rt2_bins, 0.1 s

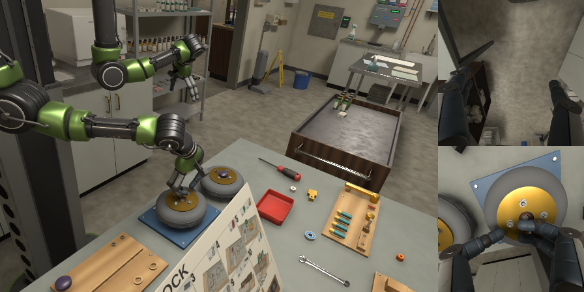R 494 98 86, 0 0 -100, -30 -96 0, 18, tips 0 -18 130, 12 17 131, -12 17 131. L 166 551 193, 4 13 -99, -98 17 -1, 126, tips 0 75 145, 12 -74 147, -12 -74 147. Base. Camera 837 -486 648, -35 79 -50, 88 46 12

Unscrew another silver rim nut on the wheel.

0 128 128 126 128 128 128 218 128 128 128 128 128 128 128 128 128 128 128 128 128 128 128 0 128 128 128 128 128 128 128 128 128 128 128 128
